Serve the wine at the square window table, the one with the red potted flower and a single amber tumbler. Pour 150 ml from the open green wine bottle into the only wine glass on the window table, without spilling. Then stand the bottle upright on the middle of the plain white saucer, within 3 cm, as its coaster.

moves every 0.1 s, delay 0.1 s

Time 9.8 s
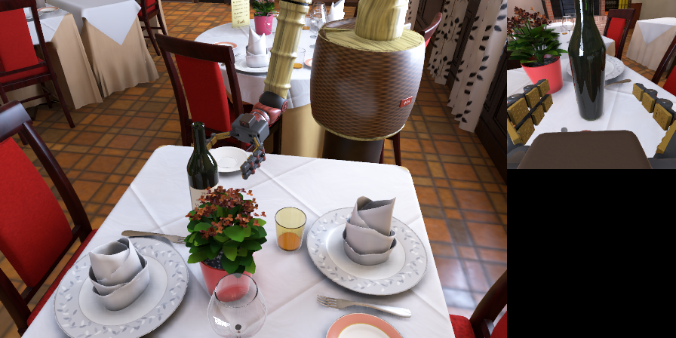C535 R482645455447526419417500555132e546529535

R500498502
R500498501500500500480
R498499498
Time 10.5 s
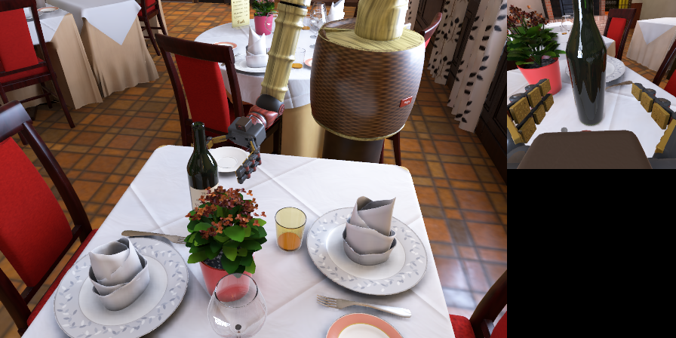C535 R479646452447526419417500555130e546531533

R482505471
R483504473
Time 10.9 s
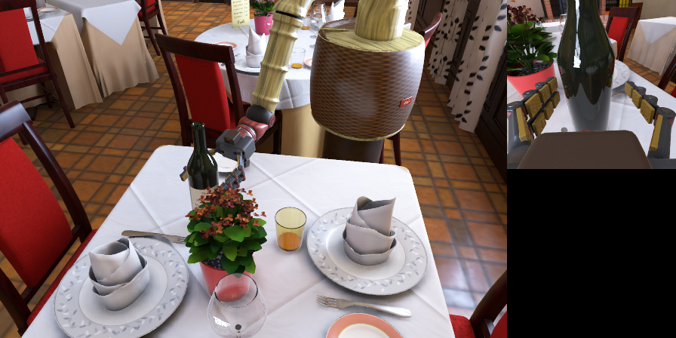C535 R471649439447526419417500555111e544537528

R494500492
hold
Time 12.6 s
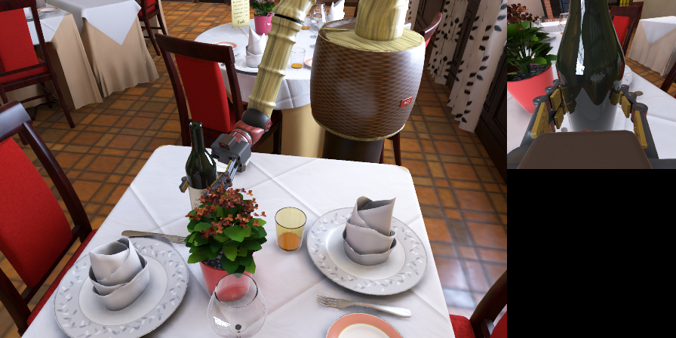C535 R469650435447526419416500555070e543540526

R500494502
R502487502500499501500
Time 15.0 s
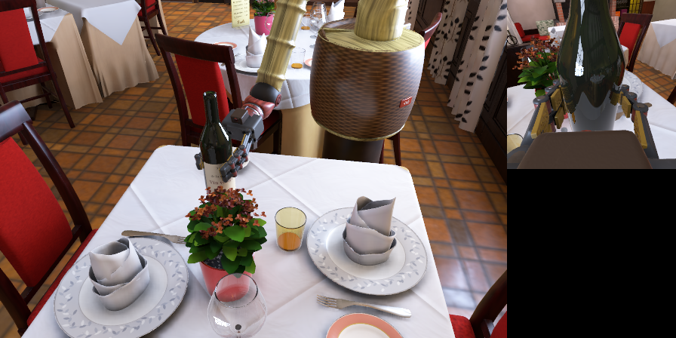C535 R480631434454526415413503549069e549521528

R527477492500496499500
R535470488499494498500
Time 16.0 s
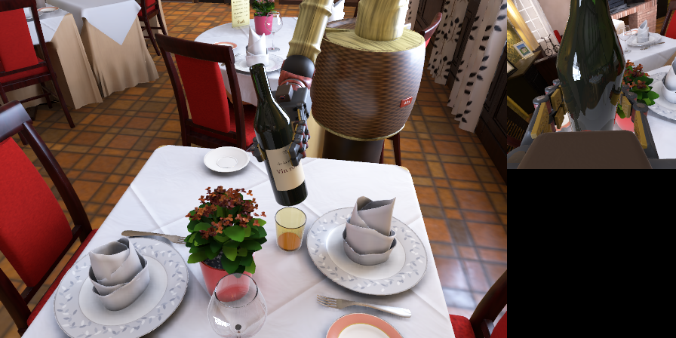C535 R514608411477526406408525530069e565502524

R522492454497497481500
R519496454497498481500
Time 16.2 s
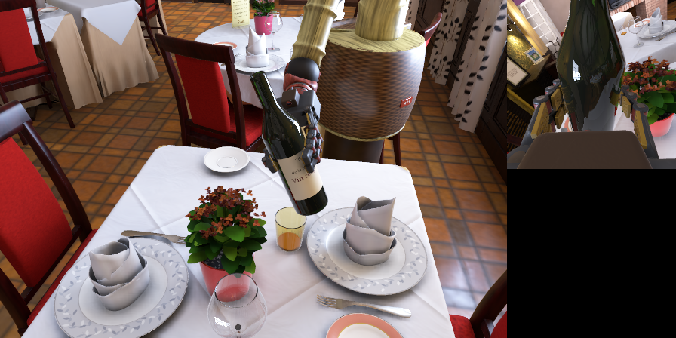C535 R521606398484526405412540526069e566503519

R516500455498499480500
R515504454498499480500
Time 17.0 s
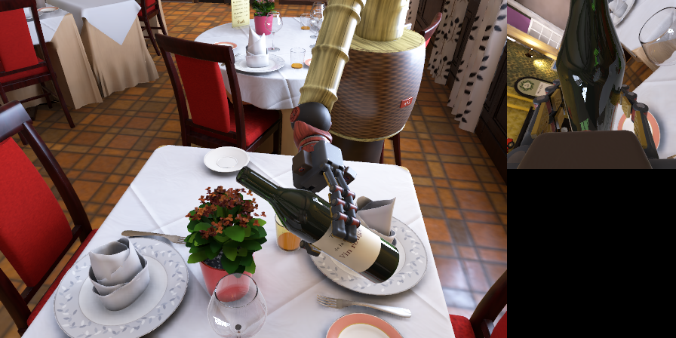C535 R532616360499526404444580522069e567526498

R513527463500501483500
R513526469500501485500
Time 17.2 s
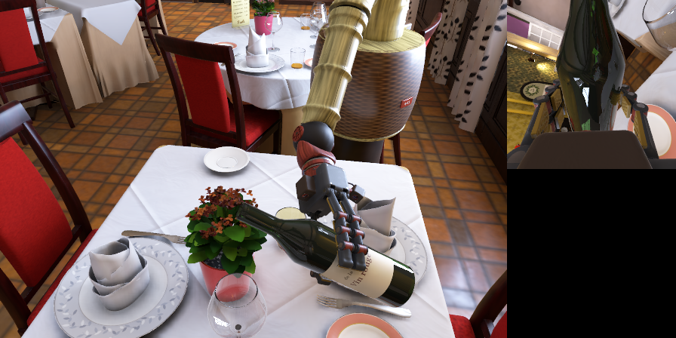C535 R535624348503526404457588523069e568537492

R511522476500501487500
R508514485500501490500
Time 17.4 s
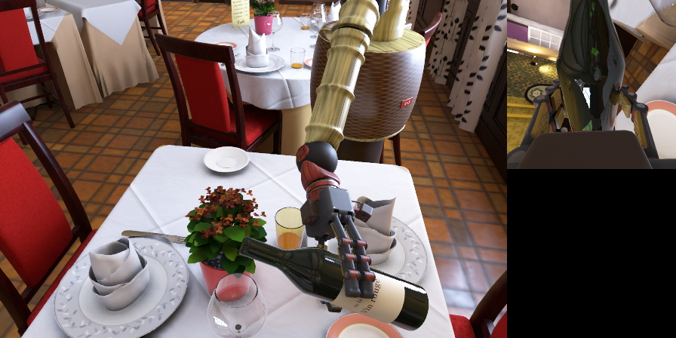C535 R538631341505526404466591523069e568548489

R505507493500500493500
R503500499
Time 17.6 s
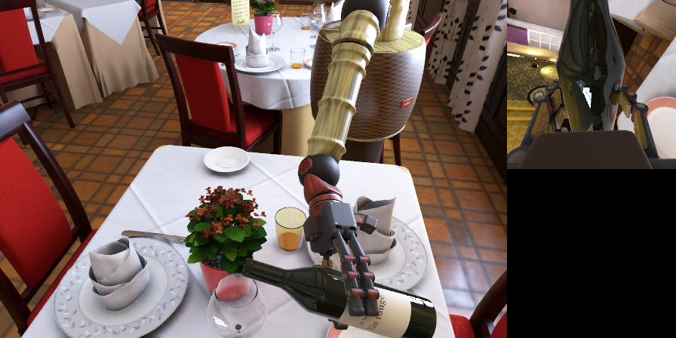C535 R539635338506526404472593524069e569557487

hold
hold
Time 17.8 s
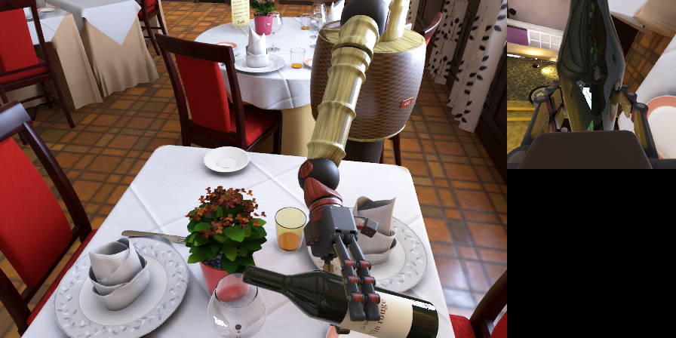C535 R539635337506526404473593523069e569560487

hold
hold
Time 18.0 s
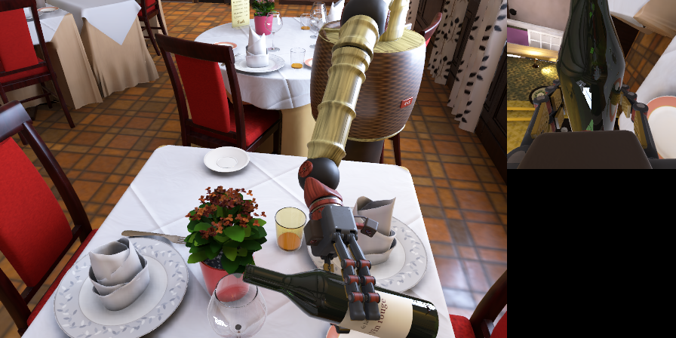C535 R539635337506526404473593523069e569560487

hold
R501495504500500498500
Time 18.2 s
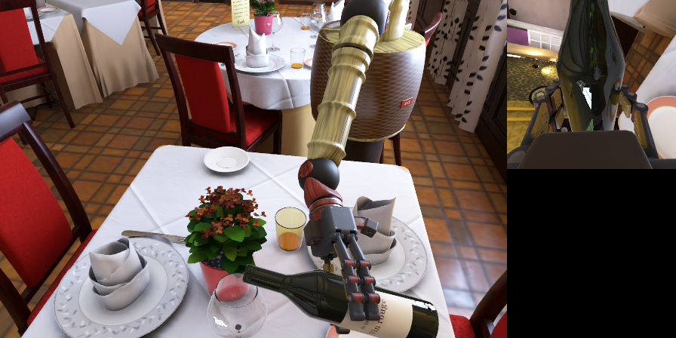C535 R539635337506526404473593524069e569560487

hold
hold
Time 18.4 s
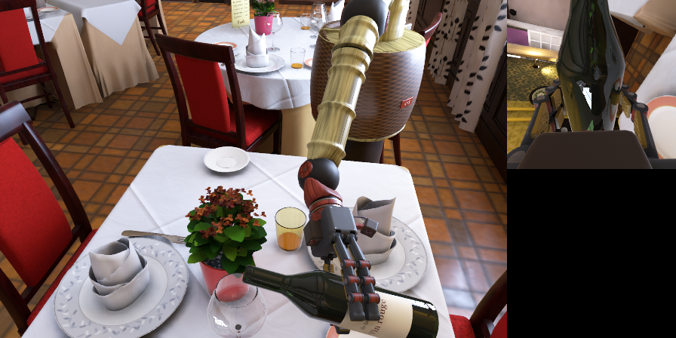C535 R539635337507526404474594523069e569560487

R502495504
hold
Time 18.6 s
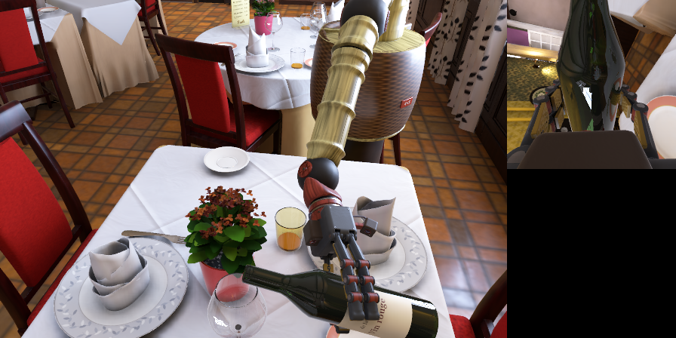C535 R539635337507526404474594523069e569560487

hold
hold
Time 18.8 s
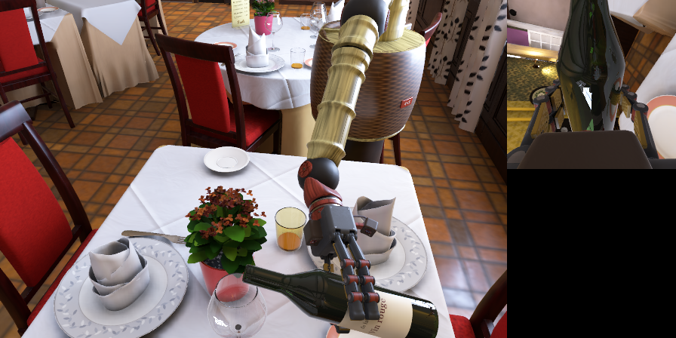C535 R539635337507526404474594523069e569560487

hold
hold
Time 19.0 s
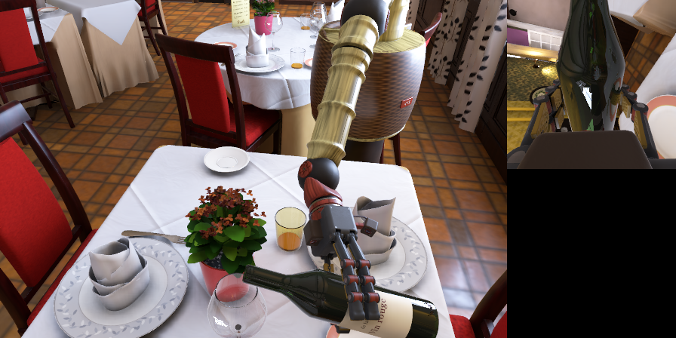C535 R539635337507526404474594523069e569560487

hold
hold
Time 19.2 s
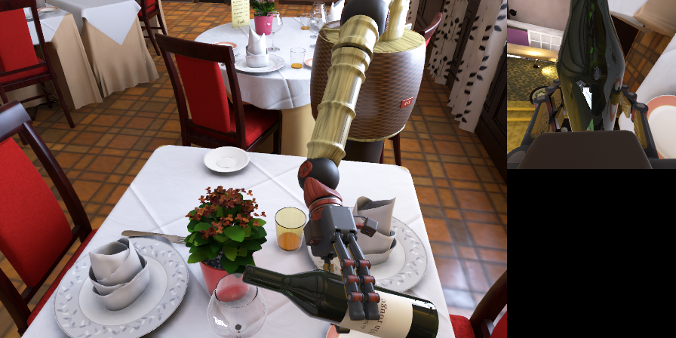C535 R539635337507526404474594523069e569560487

R502493503500501498500
R503490502500501496500
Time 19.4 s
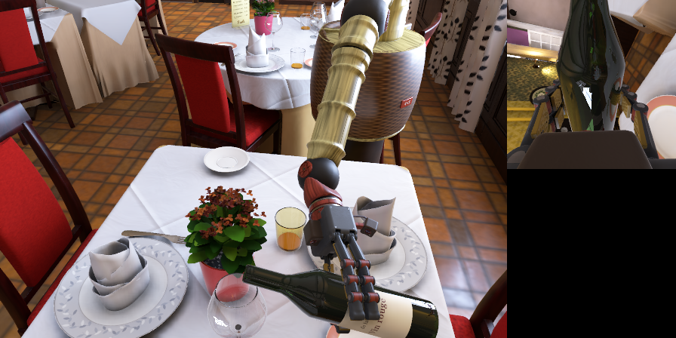C535 R539635337507526404474594523069e569560487

R504487501501501493500
R503486501501502492500
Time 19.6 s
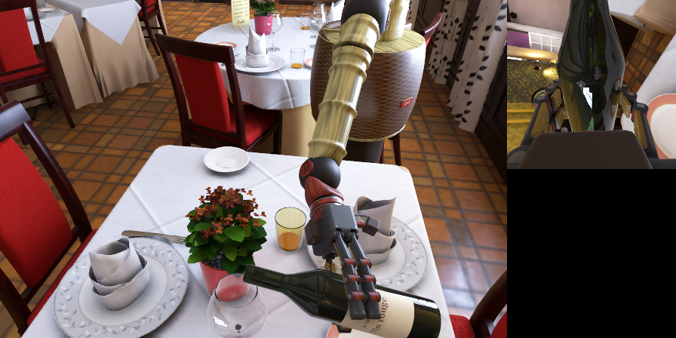C535 R540634337506526404477594524069e570559487

R502486501501502491500
R502486501501502491500
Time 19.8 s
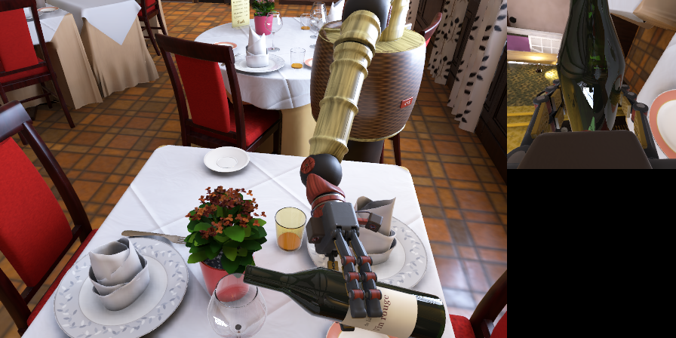C535 R540632336506526404483595525069e570557486

R501485500501502491500
R501484500500502492500
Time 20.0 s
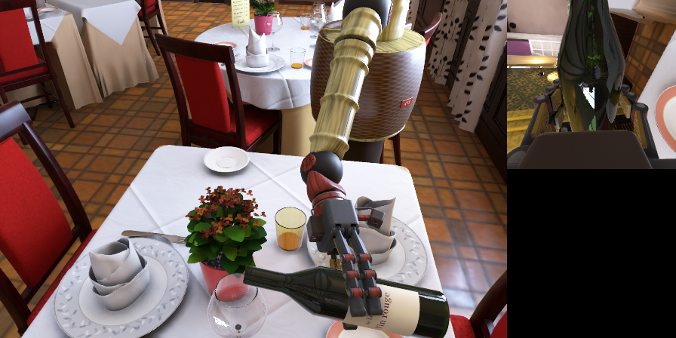C535 R540630336506526404489596526069e570556486

R501485501500502493500
R501486501500502493500
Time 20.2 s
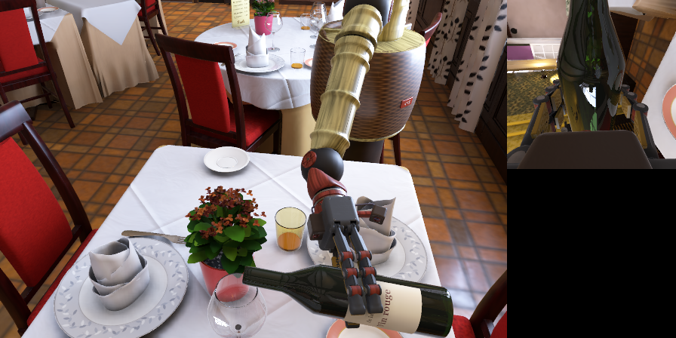C535 R540628335506526404495596526069e570554486

R501487501500501494500
R501490502
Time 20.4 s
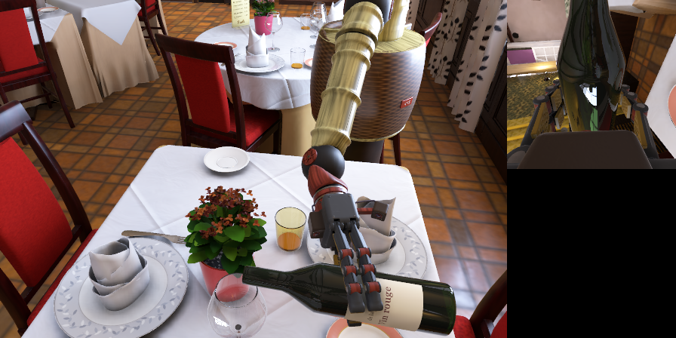C535 R540626334506526404500597526069e570553486

R501493503501500498500
R501494503501501498500
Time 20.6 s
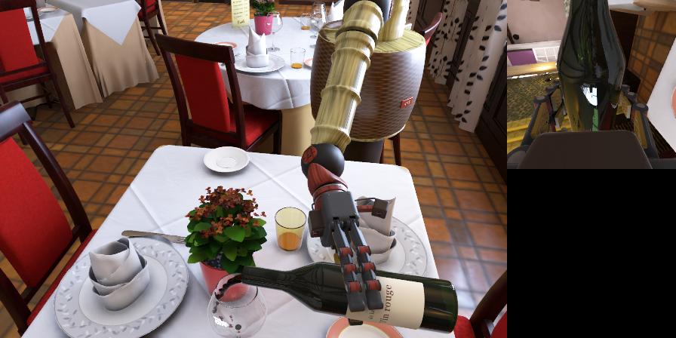C535 R540625334507526404501597526069e570552486

R501493503500501498500
R501494504500500498500
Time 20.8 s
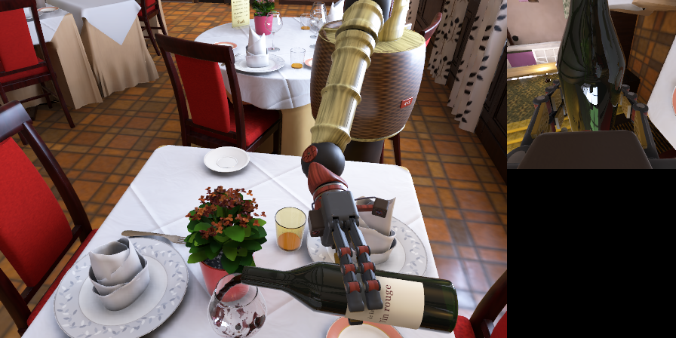C535 R540625334506526404503596526069e570552486

R501495504
hold
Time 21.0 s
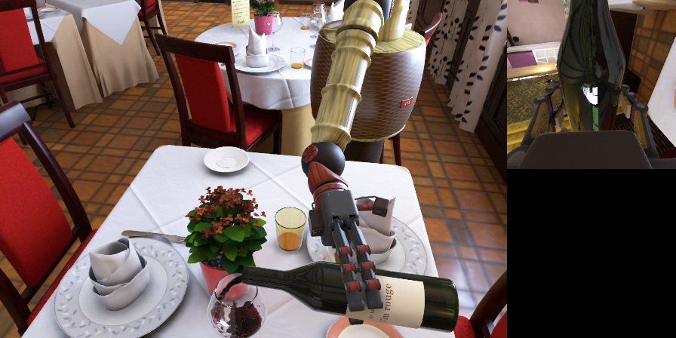C535 R540624334507526404503596526069e570551486

hold
hold
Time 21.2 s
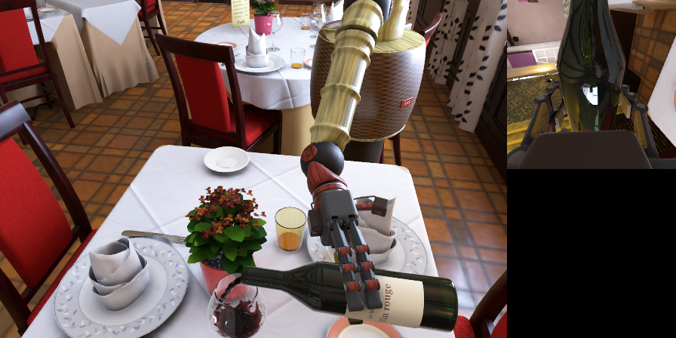C535 R540624334507526404504596526069e570552486

hold
hold
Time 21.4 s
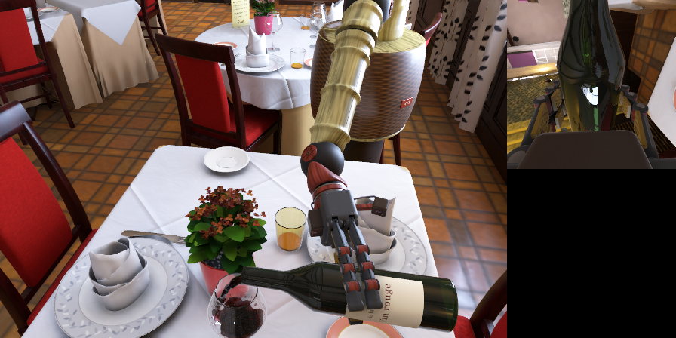C535 R540624334507526404504596526069e570552486

hold
hold
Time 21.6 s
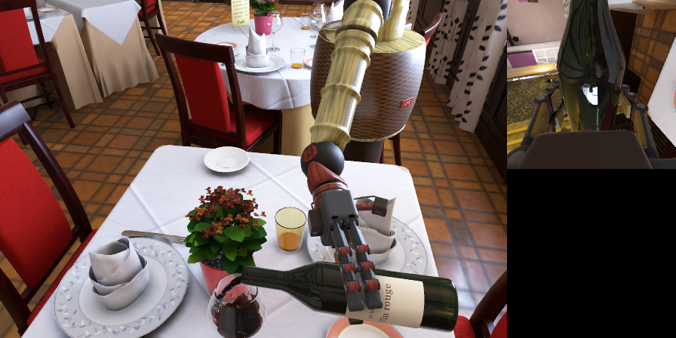C535 R540624334507526404504596526069e570552486

hold
hold
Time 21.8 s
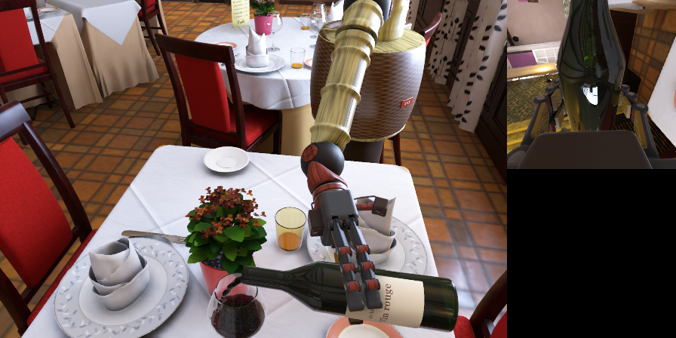C535 R540624334507526404503596526069e570552486

hold
hold
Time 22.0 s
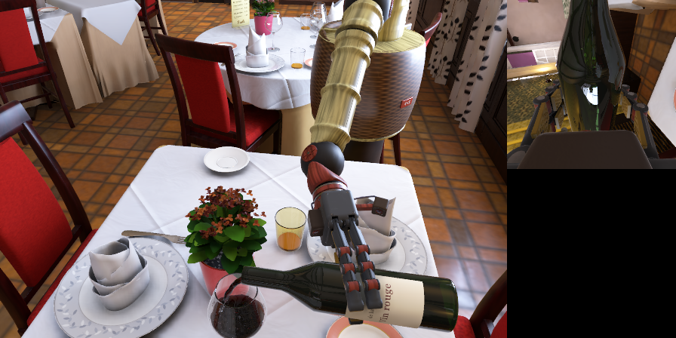C535 R540624334507526404503596526069e570552486

hold
hold
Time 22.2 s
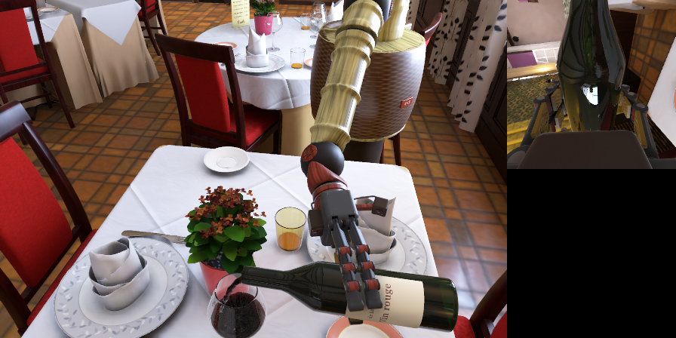C535 R540624334507526404504596526069e570552486

hold
hold
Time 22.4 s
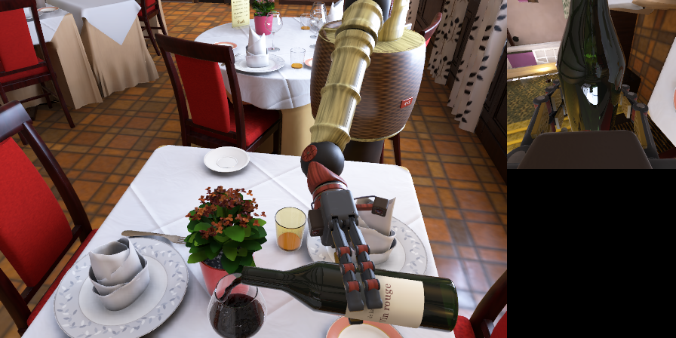C535 R540624334507526404504596526069e570552486

hold
hold
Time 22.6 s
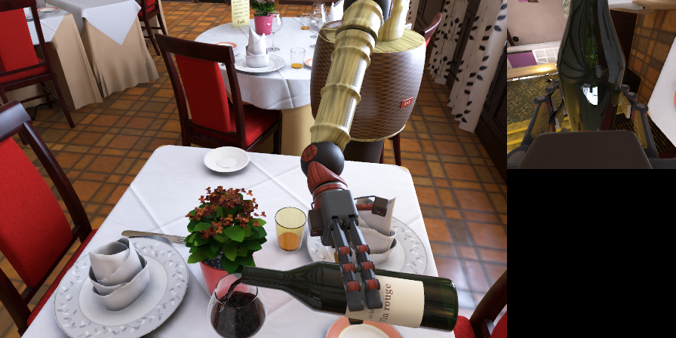C535 R540624334507526404504596526069e570552486

hold
hold
